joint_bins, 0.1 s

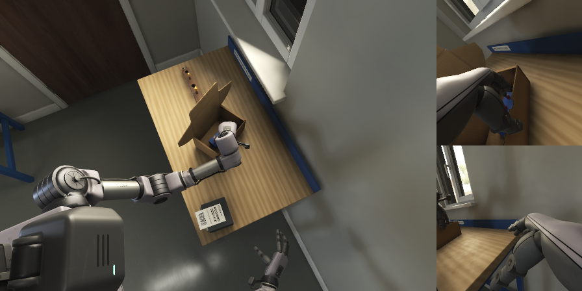R joints 6 9 89 74 -51 -23, 532 -129 888, 12 79 -60, 93 13 35, 96, tips 15 -12 123, 26 105 124, 5 106 125, -16 106 122, -40 102 103. L joints 26 -2 70 -35 -79 64, 588 340 903, 0 0 -100, -47 -88 0, 63, tips 15 -8 125, 24 -85 125, 5 -86 125, -14 -86 122, -36 -86 110. Torso joints 535. Base. Camera 377 -79 2026, 12 34 -93, 91 -41 -3

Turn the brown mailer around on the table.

128 128 128 128 128 128 255 128 128 128 128 128 128 128 128 128 128 128 128 128 128 128 125 128 132 131 130 120 166 128 128 128 128 128 128 128 128 128 128 128 128 128 128 128 128 128 128 128
